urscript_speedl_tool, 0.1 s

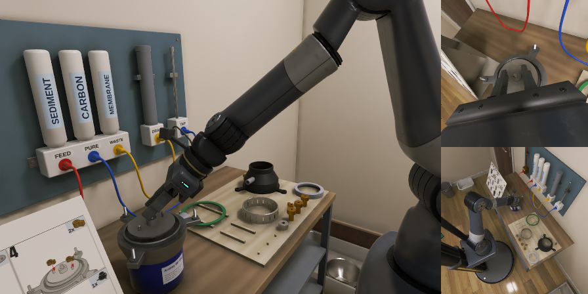R -155 281 503, -73 68 -7, -10 0 99, 31. Base. Camera 457, -1 29 96, 100 4 0

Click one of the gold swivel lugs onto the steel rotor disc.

speedl(in_tool([0.024, 0.131, -0.120, 0.18, 0.23, 0.65]), a=5)
rq_move(183)
set_base([0.000, 0.000, 0.00])
